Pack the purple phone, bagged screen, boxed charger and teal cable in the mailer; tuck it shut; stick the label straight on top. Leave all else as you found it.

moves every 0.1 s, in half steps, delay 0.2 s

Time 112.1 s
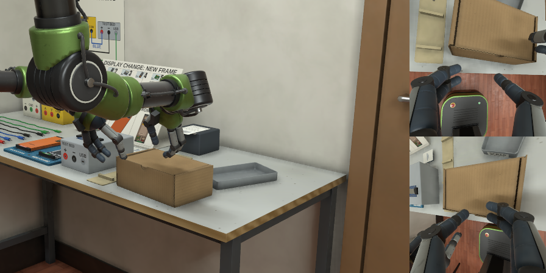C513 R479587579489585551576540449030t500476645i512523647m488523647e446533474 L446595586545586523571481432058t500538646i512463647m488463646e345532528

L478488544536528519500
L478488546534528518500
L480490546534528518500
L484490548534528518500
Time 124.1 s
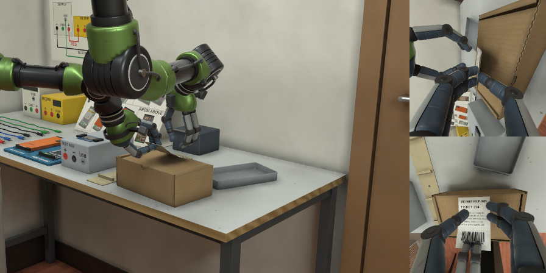C513 R487589603498599515574511434030t500476645i512523647m488523647e463532505 L471590590559550564466587464000t500507644i512494646m488495646e359532566

R458536497 L491528491m500513494
R470540484 L495520493
R480538481
R488536486500500500500
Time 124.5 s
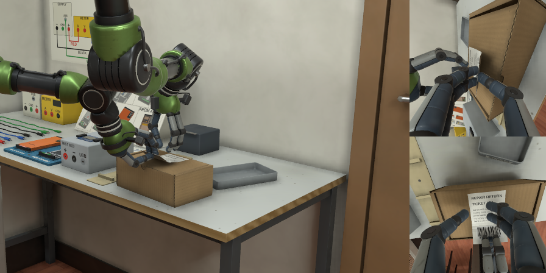C513 R478594606502600500573498431030t500476645i512523647m488523647e463531512 L469596589559550563466587464000t500507644i512494646m488495646e359532567

R493534491
R495524495
hold
Rm500500501
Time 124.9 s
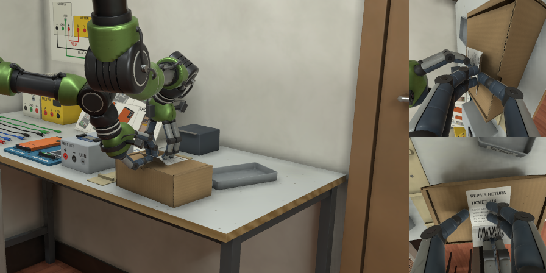C513 R476598604503600500573498431030t500476645i512523646m488523646e462531511 L469597589559550563466587464000t500507644i512495646m488495646e359532567

hold
hold
Ri500499501 L498496498t500495498i500506497m500506497
Rm500499502 L498494498t500499500i500501500m500501500
L499492496t500501500i500498500m500498500
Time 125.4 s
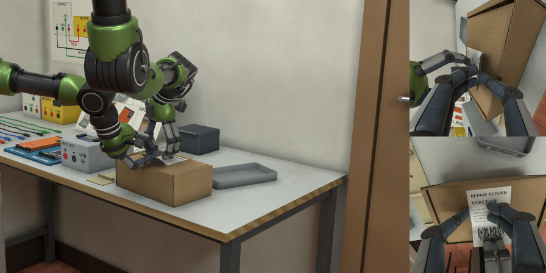C513 R476598604504600500573497431030t500476645i512524646m488524646e462531511 L469597589559550563466587464000t500507644i512495646m488495646e359532567

Rt500499501 L497492496t500502500i500497500m500497500
Ri500499502 L497492496t500503499i500496500m500496500
L497492496t500506499i500493500m500492500
L497492496t500505499i500493500m500493500
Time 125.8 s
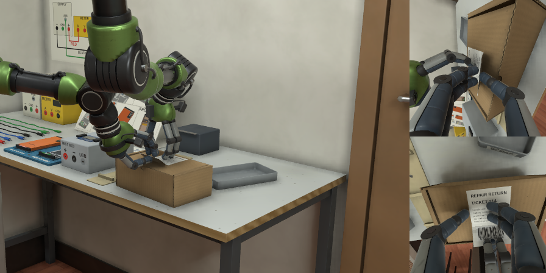C513 R476598604504600500573497431030t500476645i512524646m488524646e462531511 L469596588559550563466587464002t500511646i512493646m488493646e359532567

Rm500499502 L495492493t500504499m500494500
Ri500499501 L493494493
L493494493
Rt500499500m500499502 L493494493i500499501
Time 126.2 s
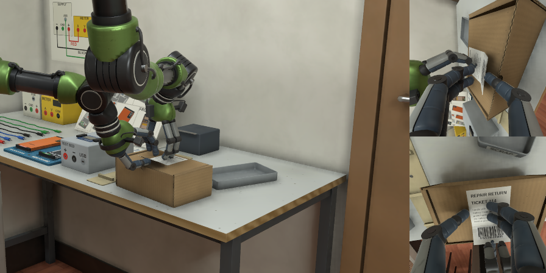C513 R476598604504600500573497431030t500476646i512523647m488523646e462531511 L469595588559550564466587464018t500521646i512486646m488485646e359532567

L491494491t500497498
Ri500499501 L491494491t500496498
Rt500499500m500499502 L491494491t500495498
L491494491t500494498
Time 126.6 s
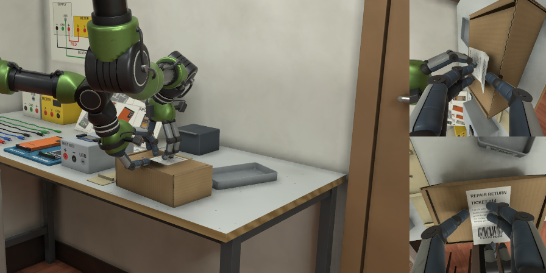C513 R476598604504600499573497431030t500476646i512523647m488523646e462531511 L469595588559549564466587464021t500522646i512484647m488484646e358532567

L489494491t500494498
L489494491t500494498
L489494491498500500500t500494498
L489494491
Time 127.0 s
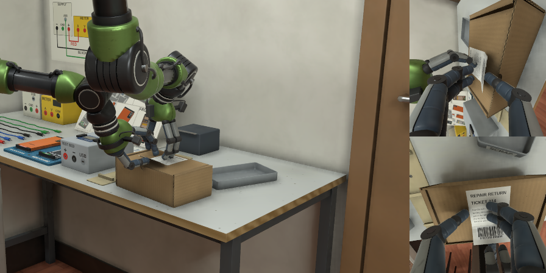C513 R476598604504600499573497431030t500476645i512523647m488523646e462531511 L468594587559549564466587464019t500520646i512484647m488484646e357532567

R497524496 L495496495t500499501
L496496498t500501501
hold
Rt500501500 L496498498
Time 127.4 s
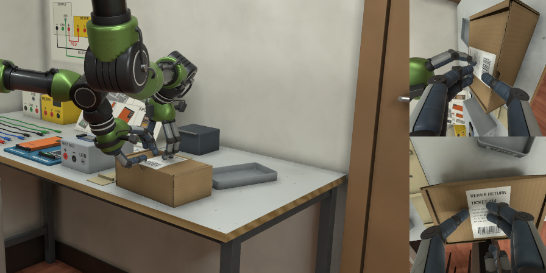C513 R476598604504600500573497431030t500475645i512523647m488523646e462531511 L466593585560550563466587464014t500515645i512484647m488484646e356531568

L496498498
L496496498
Rm500500502 L498496498
hold
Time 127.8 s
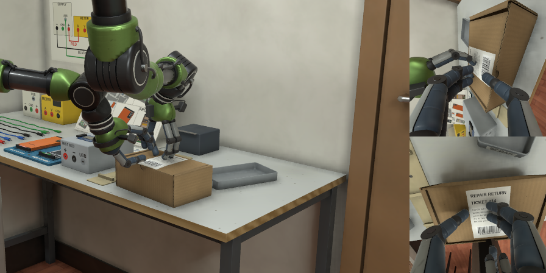C513 R476598604504600499573497431030t500476645i512523647m488523646e462531511 L466593585560550563466587464015t500516645i512484647m488484646e356531568

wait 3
Rt500499500
Ri500500501 L501502504
hold
hold
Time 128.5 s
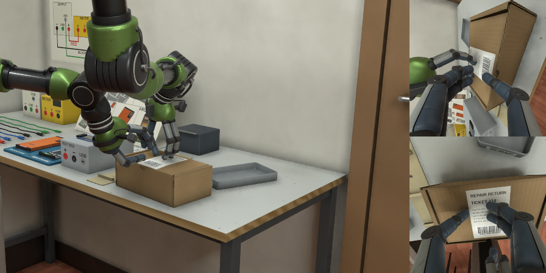C513 R476598604504600499573497431030t500476645i512523647m488523646e462531511 L466592584560550563466587464015t500516645i512484647m488484646e355531568

hold
R497508496 L481492492t500504500i500497499m500496500
R493494491 L458484481t500513500i500488499m500488500
R479490477 L432472467i500488500
R461490461 L414464463m500492500
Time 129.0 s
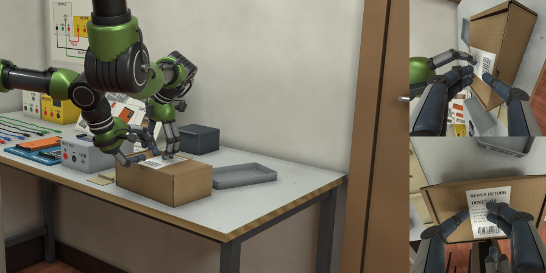C513 R476598604504600499573497431030t500476645i512523647m488523647e462531511 L465592585559550563466587464016t500517645i512484647m488484646e355531568

R454492452i500500499m500500499 L405452472
R456500452 L403442486
R472514468 L407436502
R486524484 L412436513
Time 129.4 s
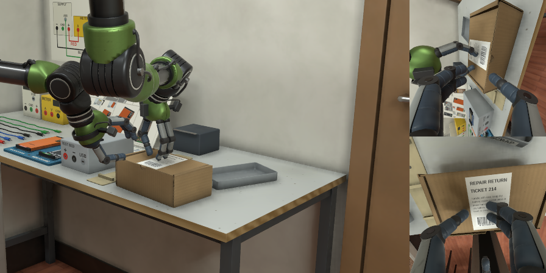C513 R472597600503600500573498432030t500475645i512523647m488523648e459532505 L453587580559550563466587463039t500529645i512473647m488473646e344528574

R497520496 L426444515
R500510498 L440454513
R500496498 L463472507
R500480498
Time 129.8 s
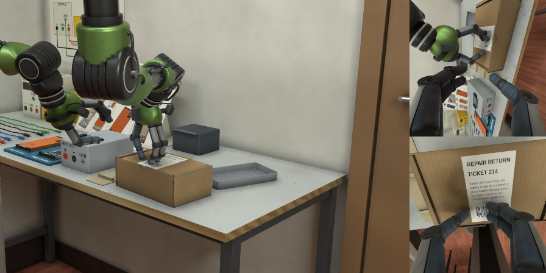C513 R468599596503600500573498431030t500476645i512523646m488523647e458533501 L438576580560550563466587463040t500529645i512472647m488472646e331521581

R501458494506500503500
R501440490512500503500
R507434479515498506500
R516436468517498506500
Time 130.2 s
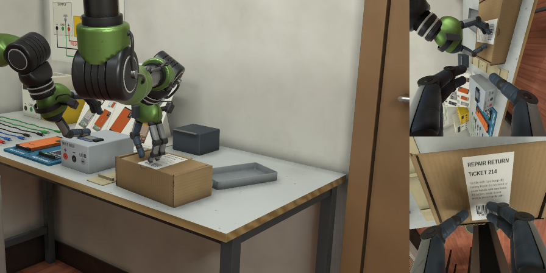C513 R468596596502600501573499432030t500476645i512523646m488523647e458533500 L433573582560550563466587463040t500529645i512472647m488472646e327519584

R536438450519498506500
R552438436521498509500
R564436425521498509500
R566438422521498509500
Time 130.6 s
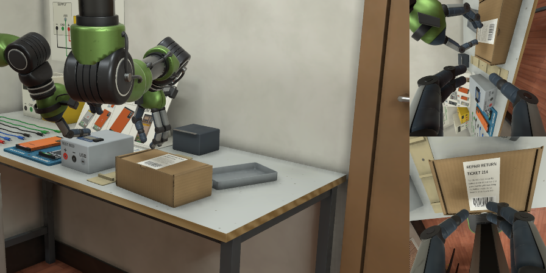C513 R472584590498599512573510433030t500475645i512523646m488523647e455533490 L433573581560550563466587464040t500529645i512472647m488472646e327519584

R559446431519498506500
R547458445515498506500
R529474465
hold
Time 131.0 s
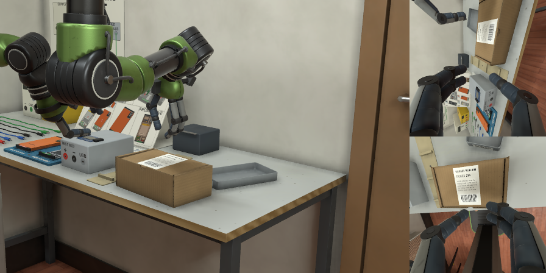C513 R481575580493597523573520435030t500475645i512523646m488523647e451533484 L433573581560550563466587464040t500529645i512472647m488472646e327519584

hold
hold
hold
hold
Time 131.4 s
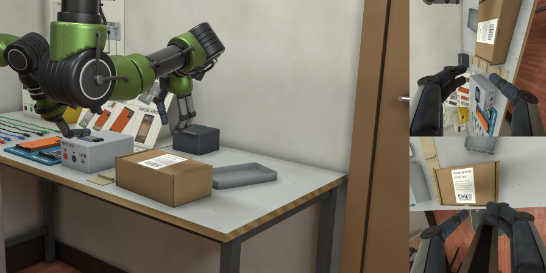C513 R485572576492596527573524436030t500475645i512523646m488523647e449532483 L433573581559550563466587464040t500529645i512472647m488472646e327519584

hold
R502502500 L499498496
hold
hold
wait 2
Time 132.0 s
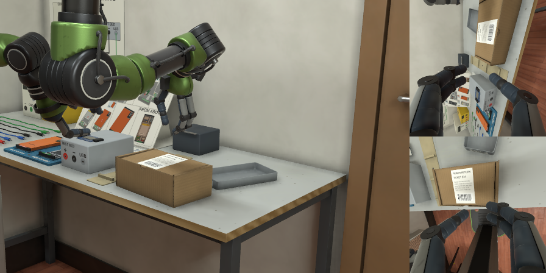C513 R485572576492596526573524436030t500475645i512523646m488523647e449532483 L433573581560550563466587464040t500529645i512472647m488472646e327519584

hold
hold
hold
hold
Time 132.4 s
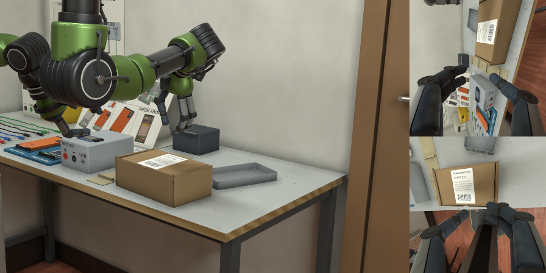C513 R485572576492596526573524436030t500475645i512523646m488523647e449532483 L433573581559550563466587464040t500529645i512472647m488472646e327519584

hold
hold
hold
hold
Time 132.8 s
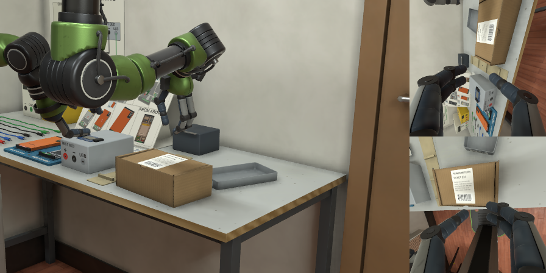C513 R485572576492596526573524436030t500475645i512523646m488523647e449532483 L433573581559550563466587464040t500529645i512472647m488472646e327519584

done
